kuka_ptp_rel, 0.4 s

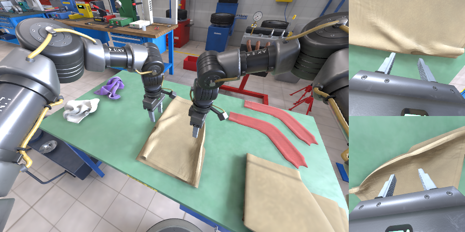R joints 110 12 -113 102 -68 15 114, 508 -103 890, 0 -1 -100, -90 43 0, 60. L joints 108 4 -120 75 -67 25 46, 598 88 891, 0 0 -100, -90 43 0, 60. Torso joints 650. Base. Head 0 45. Camera 133 0 1348, 71 0 -71, 0 -100 0

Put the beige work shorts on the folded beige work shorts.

R: PTP_REL {A1 -4.13, A2 -1.21, A3 -2.84, A4 -1.99, A5 2.86, A6 -3.76, A7 -0.80}
L: PTP_REL {A1 -4.43, A2 -1.14, A3 -0.86, A4 -1.38, A5 2.11, A6 -3.33, A7 0.51}
SET_torso({t1 0.9})
